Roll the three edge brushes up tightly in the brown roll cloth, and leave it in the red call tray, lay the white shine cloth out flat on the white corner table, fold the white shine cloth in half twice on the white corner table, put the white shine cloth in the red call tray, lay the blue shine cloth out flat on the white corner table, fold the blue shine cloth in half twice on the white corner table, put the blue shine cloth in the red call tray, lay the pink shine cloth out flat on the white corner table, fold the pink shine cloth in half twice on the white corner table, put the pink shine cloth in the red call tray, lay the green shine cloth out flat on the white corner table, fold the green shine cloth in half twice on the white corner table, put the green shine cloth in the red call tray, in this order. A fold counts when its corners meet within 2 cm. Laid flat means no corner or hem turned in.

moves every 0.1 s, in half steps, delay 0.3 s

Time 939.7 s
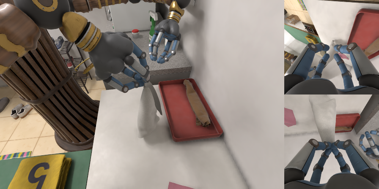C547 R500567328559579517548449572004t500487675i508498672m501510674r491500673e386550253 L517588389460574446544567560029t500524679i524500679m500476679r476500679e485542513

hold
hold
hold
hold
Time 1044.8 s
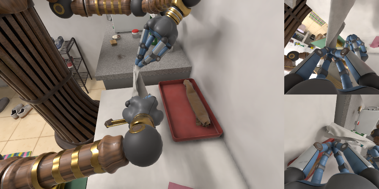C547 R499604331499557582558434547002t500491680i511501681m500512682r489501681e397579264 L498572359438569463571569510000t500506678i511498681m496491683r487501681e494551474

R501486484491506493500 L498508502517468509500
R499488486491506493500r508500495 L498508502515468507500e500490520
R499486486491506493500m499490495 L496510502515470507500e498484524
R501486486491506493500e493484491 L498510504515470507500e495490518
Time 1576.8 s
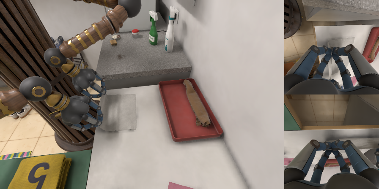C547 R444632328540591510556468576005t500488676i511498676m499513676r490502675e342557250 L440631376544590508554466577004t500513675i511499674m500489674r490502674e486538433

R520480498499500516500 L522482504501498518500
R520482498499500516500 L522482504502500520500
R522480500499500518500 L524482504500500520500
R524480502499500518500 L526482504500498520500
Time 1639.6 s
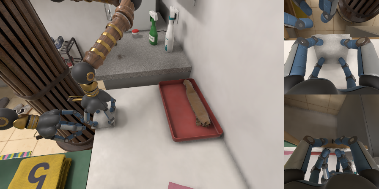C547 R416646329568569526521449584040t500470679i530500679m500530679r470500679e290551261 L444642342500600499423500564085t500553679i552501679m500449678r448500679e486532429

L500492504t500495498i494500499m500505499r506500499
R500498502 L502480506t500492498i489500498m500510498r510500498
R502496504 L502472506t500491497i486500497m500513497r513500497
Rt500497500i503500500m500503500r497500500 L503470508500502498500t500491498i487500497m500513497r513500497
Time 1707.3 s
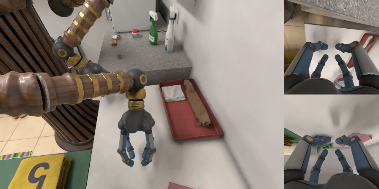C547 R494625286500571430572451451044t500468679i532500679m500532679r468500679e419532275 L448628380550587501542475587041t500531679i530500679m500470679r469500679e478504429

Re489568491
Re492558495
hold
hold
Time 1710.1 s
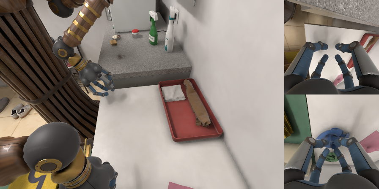C547 R467622251508598482587484453030t500475679i525500679m500525679r475500679e358548245 L448628380550587501542476587041t500531679i530500679m500470679r469500679e478504430

R478512456514494501500
R481512463512494501500
R486510473510496501500
R491514483506498500500
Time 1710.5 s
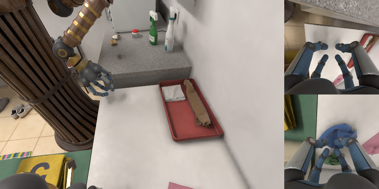C547 R462625240507600495590491457030t500475679i525500679m500525679r475500679e352551245 L448628380550587501542475587041t500531679i530500679m500470679r469500679e478504429

R495520492502498500500
R496524500
R498528502
R500532502e508516503
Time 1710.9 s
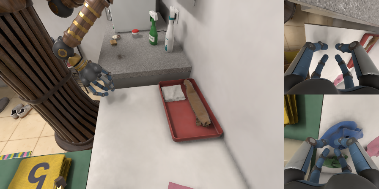C547 R460629235507600501591494459030t500475679i525500679m500525679r475500679e351555245 L448628380550587501542475587041t500531679i530500679m500470679r469500679e478504430

R500530502e508514503
R498524502e506516504
R498514504e504512502
R498502502
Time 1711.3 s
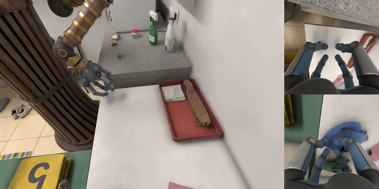C547 R460636235507600501591494459030t500475679i525500679m500525679r475500679e351558246 L448628380550587501542476587041t500531679i530500679m500470679r469500679e479504429

hold
R498496502
hold
R500500502 L496498502e506512502
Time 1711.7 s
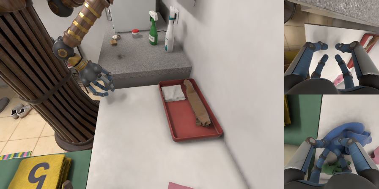C547 R460638235507600501591494459030t500475679i525500679m500525679r475500679e351559246 L448628380550587501542475587041t500531679i530500679m500470679r469500679e478504429

R500504502500500502500 L494496502500502498500e510520503
R500510504500500504500 L494494504502504498500e510522505
R500512504498500506500 L494492504e508522505
R500510502 L490492505500502498500e508518503
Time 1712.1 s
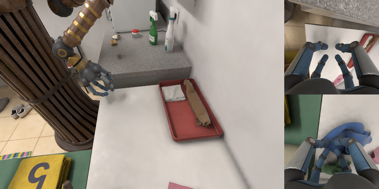C547 R460639235506600501591494459030t500475679i525500679m500525679r475500679e352559246 L447628380550587500542475587041t500531679i530500679m500470679r469500679e480506430

R500510502500500504500 L490492505500504496500e506522498
R498508502500500502500 L488490505502506496500e504524496
R500506502 L488490503502504496500e506522496
R498504502 L486492503500504496500e499516490
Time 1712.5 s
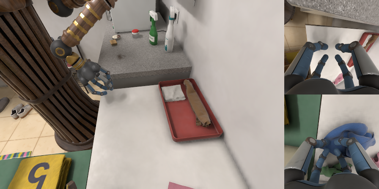C547 R460642236503600501591498459030t500475679i525500679m500525679r475500679e355560246 L446626381551586500544474586041t500531679i530500679m500470679r469500679e481510431

R498504504t500499500 L486494503502506494500e497506484
L486494503e493502483
Rr499499501 L488496501502504496500i501500500
R501502508t500498501 L488498501502506496500t500502500i503500500m500498500r498500500
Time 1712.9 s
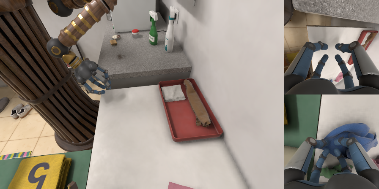C547 R460643236502600500591498459028t500477678i525500679m500525679r476501678e355561246 L443624381554584499547471584041t500531679i530500679m500470679r469500679e481513428

R499502514i499500500 L484498501502506496500
R500504524500502500500t500498501 L482500501502506494500
R501504534500506500500t500497501 L480500500502506494500
R499504540502506500500r498499501 L480500500502506494500
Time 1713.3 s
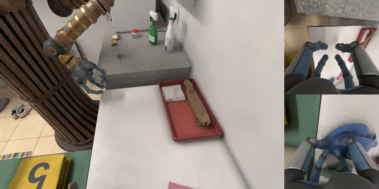C547 R460643237502600500591498459029t500476678i525500679m500525679r476500679e355561246 L441624380557582498549469581044t500532679i532500679m500468679r468500679e479513424

R500504544502506500500i501500500 L478500500502508494500
R498504546500508500500e502508502 L478500498502508494500
R498504548500508498500e500502500 L476502496502508494500
R496504550502510498500e502510502 L476502496502508494500
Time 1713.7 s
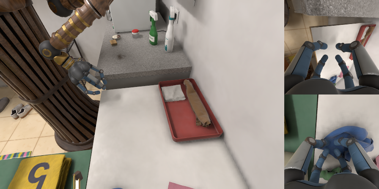C547 R461643244502600500589498455030t500475678i524500679m500525679r476500679e355562246 L436624380560580495552465578045t500532679i533500679m500468679r467500679e476515417

R494504555502514500500t500498502e504516504 L476502498502508494500
R495504559502516500500r498499501e504516504 L474502498504508494500
R495504563502516500500e506516504 L474502496504508494500
R495504565502514500500e508514503 L476502496502508494500
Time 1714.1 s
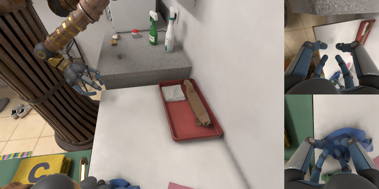C547 R460643254503600499585497448030t500475678i525500679m500525679r476500679e355562246 L431625379563577493555462575045t500532679i533500679m500468679r467500679e472516408

R495504565502514500500e508514503 L476502496501508492500
R493504565502516500500t500496501e506514504 L476502496502508494500
R493504563502514500500e508514503 L478502496502506494500
R493504563502512500500r498500501e506516504 L480504496502506494500
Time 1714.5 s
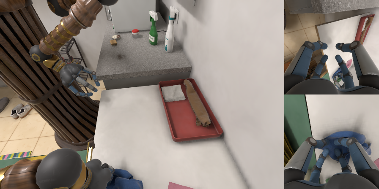C547 R459643267502600499579498438029t500476679i525500679m500525679r475500679e356564247 L426625377567574490557458570045t500533679i533500679m500468679r467500679e466519400

R493504563502510500500e512516505 L480504496502506494500
R493504565502510500500e512516505 L482502495502506494500e472496472
R491504565502510500500e512516505 L484504497502506496500e468486474
R491504565502510500500 L486504495502506496500e466482475
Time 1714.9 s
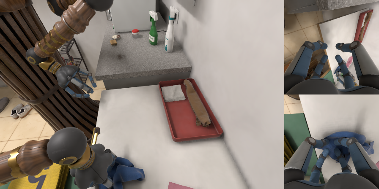C547 R458643279502600500572498431030t500475679i525500679m500525679r475500679e358566247 L422626376570571488559454567045t500533679i533500679m500468679r467500679e460521393

R491504565502512500500r498499502 L488506495502506496500e468488476
R491504565502510500500 L487506493502506496500e474494480
R491504565500508500500 L489510493502504496500e478504482
R491504565500508498500t500498502 L489512491502504496500e485510483
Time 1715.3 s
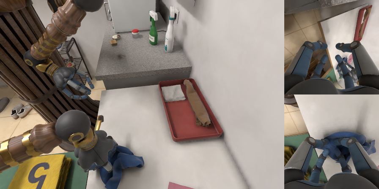C547 R456643293502600500566499425030t500475679i525500679m500525679r475500679e361568248 L419627374572568485560451563045t500533679i533500679m500468679r467500679e452519386

R491504565502508498500 L489514489502506498500
R489504563502508500500 L489514489502506498500
R489504563502506500500r497499501 L491514491500504496500
R491504561502504500500 L491512493500504496500
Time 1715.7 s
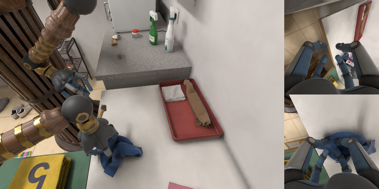C547 R455643306503600500561498421030t500475679i525500679m500525679r476500679e366570250 L417630371573567484561448560045t500533679i533500679m500468679r467500679e448521382

R491504559r496499501 L493512493
R489504559500502500500t500497501e527510510 L494510494500502498500
R489504559r497498501 L494506496500502498500
R487504559t500497500 L496502498
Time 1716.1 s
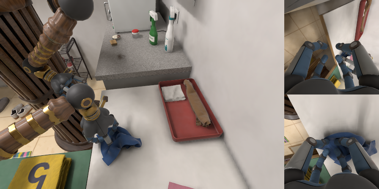C547 R453643318503600500559499419030t500475679i525500679m500525679r475500679e371574252 L415633369574565482561446558045t500533679i533500679m500468679r467500679e445524379

R485504561
R485504557
R483504558t500498501r499500501
R482504554e525510512
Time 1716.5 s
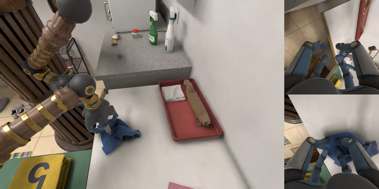C547 R451643330502600500558499419030t500475679i525500679m500525679r474499679e378576255 L415634368574564481561446558045t500533679i533500679m500468679r467500679e444525378

R482504550
R485502543m500500499
R485502537
R484504529r499499501
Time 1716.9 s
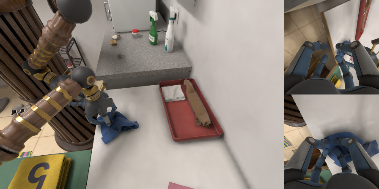C547 R447643341503600500558498419030t500475678i525500679m500525679r475500679e384578258 L415634368574564481561446558045t500533679i533500679m500468679r467500679e444525379

R486504525 L498500502
R486504523t500498502
R484504521m500500501
R485504519r498499501
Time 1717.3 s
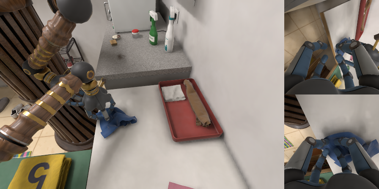C547 R445643347502600500558499419030t500475679i525500679m500524678r475500679e387580260 L414634368574564481561446558045t500533679i533500679m500468679r467500679e444525378

R487504517
R487504515
R489504511
R493504507
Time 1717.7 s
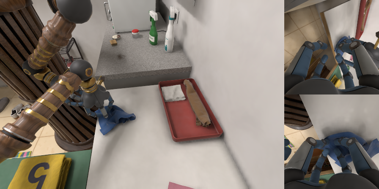C547 R442643350503600500558499419029t500476679i525500679m500525679r476500679e389581261 L414634368574564481561446558045t500533679i533500679m500468679r467500679e444525378

Rt500496501
hold
Rr497499500
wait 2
Rm500500499r498500501
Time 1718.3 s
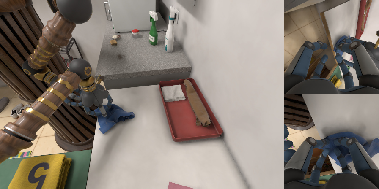C547 R441643352503600500558499419030t500475679i525500679m500524679r475499678e389581262 L415634368574564481561446558045t500533679i533500679m500468679r467500679e444525378

hold
R498496504m500501500
R496488504t500497502
R496480502r501501500e504484496
R498472500t500502499
R500466500500498500500
R502462498502496500500r501500500
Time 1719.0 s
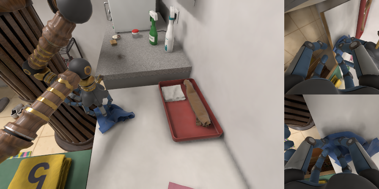C547 R440641352502600500558499419033t500472680i525500679m500525679r473499679e390580261 L415634368574564481561446558045t500533679i533500679m500468679r467500679e444525378

R503458492502494498500
R505456488502492496500t500501500
R507458485504490496500
R509462485506488496500t500499500i501500500m500501500r499500500
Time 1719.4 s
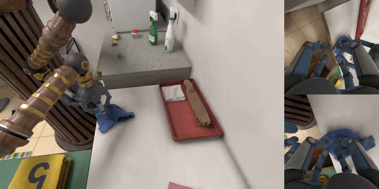C547 R441634351503600501560499420031t500474679i525500679m500525679r475500679e389576260 L415634368574564481561446558045t500533679i533500679m500468679r467500679e444525378

R509468485506486494500t500499500e473482484
R511472485506486494500
R513476483506484494500
R515478483507480491500
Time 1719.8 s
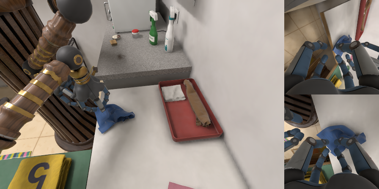C547 R443625347507600505566499425031t500475679i525500679m500525679r475500679e385572256 L414634368574564481561446558045t500533679i533500679m500468679r467500679e444525378

R515478481509476489500
R516478479509474489500
R518480478511474489500
R520482480511472487500
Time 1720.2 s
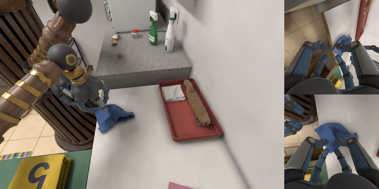C547 R446620343511599512576499436032t500474679i526500679m500526679r474500679e377571253 L415634368574564481561446558045t500533679i533500679m500468679r467500679e444525378

R520484480511470487500
R520484480511468487500e461514495
R519484480513468487500e462516497
R519484482513470487500
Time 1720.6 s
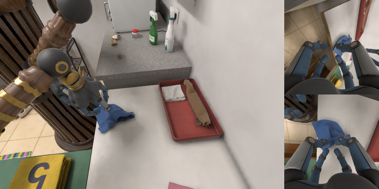C547 R451616339516596523588496453032t500474679i526500679m500526679r474500679e368574251 L414634368574564481561446558045t500533679i533500679m500468679r467500679e444525378

R519486482513470485500
R517488485511470485500
R515488487511470487500
R513488491511472489500t500499500i501500500m500501500
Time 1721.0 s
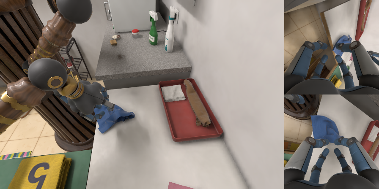C547 R456612334518591536596490475032t500474679i526500679m500526679r474500679e361578251 L414634368574564481561446558045t500533679i533500679m500468679r467500679e444525378

R511490491511474487500r499500500
R511490493509472487500
R509490493509472489500
R509490493511472487500e504512506
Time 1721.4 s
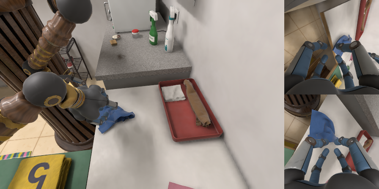C547 R459610331517586548598482496033t500474679i526500679m500526679r474500679e359583253 L415634368574564481561446558045t500533679i533500679m500468679r467500679e444525378

R510490495513470487500
R510490495511468487500
R510492495511470487500
R510492495511470487500
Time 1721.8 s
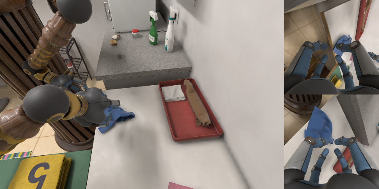C547 R461607330514580559595472516034t500473679i527500679m500527679r473500679e360586254 L415634368574564481561446558045t500533679i533500679m500468679r467500679e444525378

R510492497511470487500
R508492497511472489500
R506492498509474489500
R506494500509476489500
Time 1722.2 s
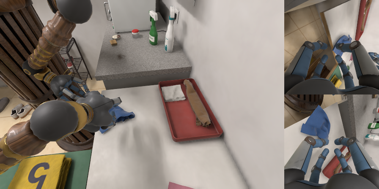C547 R463606328506573568585461535034t500473679i527500679m500527679r473500679e365590257 L415634368574564481561446558045t500533679i533500679m500468679r467500679e444525378

R506494500507478491500e525498506
R506494500506482494500
R504496500506486494500
R502496502504488496500
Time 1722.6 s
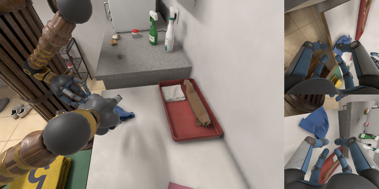C547 R465604328497567574573451547034t500473679i527500679m500527679r473500679e371591259 L415634368574564481561446558045t500533679i533500679m500468679r467500679e444525378

R500496502502492498500
hold
hold
L502504494t500502500i502500500m500497500r498500500
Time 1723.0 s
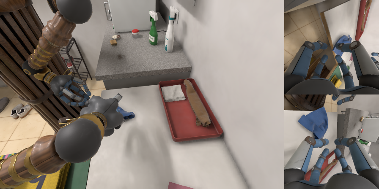C547 R466603327492564576566446553034t500473679i527500679m500527679r473500679e374591260 L415634368574564481561446558045t500533679i533500679m500468679r467500679e444525378

L507510485
L510514477m500498500
L512516473500502500500
L514518473e502498502
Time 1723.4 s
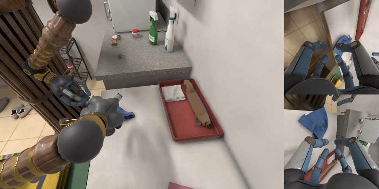C547 R466603327492564576566446553034t500473679i527500679m500527679r473500679e374591260 L415635367574564481561446558047t500533679i533500679m500467679r467500679e444526378

L514518473e502502502
L512516477e506506504
L511514485
L509512493
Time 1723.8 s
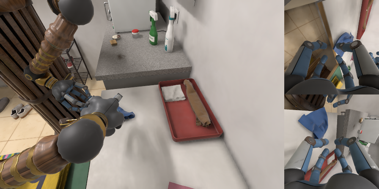C547 R466603327492564576566446553034t500473679i527500679m500527679r473500679e374591260 L418639360574564481562446557050t500534679i534500679m500465679r465500679e444527379

L508510499
L506508502
L506508500
L508506499
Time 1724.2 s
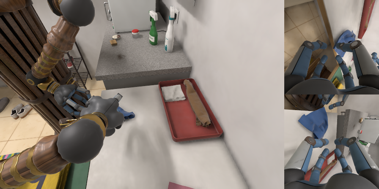C547 R466603327492564576566446553034t500473679i527500679m500527679r473500679e374591260 L421642357574564481562446557050t500534679i535500679m500465679r465500679e445528379

L508504499
L510502499
L512502499
L514500499
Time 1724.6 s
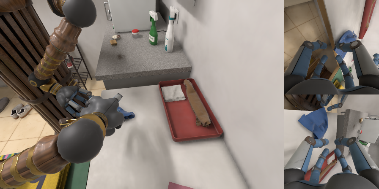C547 R466603327492564576566446553034t500473679i527500679m500527679r473500679e374591260 L423644357574564481562446557050t500534679i535500679m500465679r465500679e446529380

L516500499
L516500499e509490507
L514500499
L512498499
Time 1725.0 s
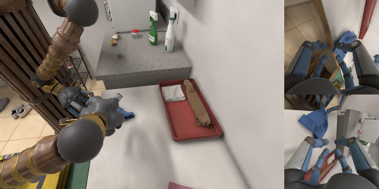C547 R466603327492564576566446553034t500473679i527500679m500527679r473500679e374591260 L426644356574564481562446557050t500534679i535500679m500465679r465500679e449529381

L512498499
L510498499
Lt500498499i498500499m500502499r502500499
L502498502i498500500m500502500r502500500
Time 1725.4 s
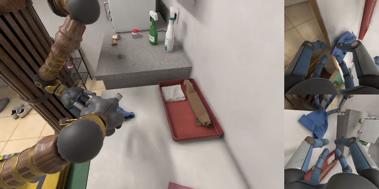C547 R466603327492564576566446553034t500473679i527500679m500527679r473500679e374591260 L429645355574564481562446557050t500534679i535500679m500465679r465500679e450527383

L500496502t500496500i497500500m500503500r503500500
Lt500498499i497500499m500503499r503500499
L498498502t500492497i488500495m500512495r512500495
Lt500487494i480500491m500519491r519500491
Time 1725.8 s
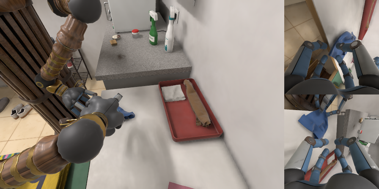C547 R466603327492564576566446553034t500473679i527500679m500527679r473500679e374591260 L430645355574564481562446557047t500533679i533500679m500467679r467500679e451527383

Lt500490495i485500493m500515493r515500493
L496500502t500505503i507500504m500493504r493500504
L494498502t500506504i507500505m500493505r493500505
Lt500497500i496500499m500504499r504500499
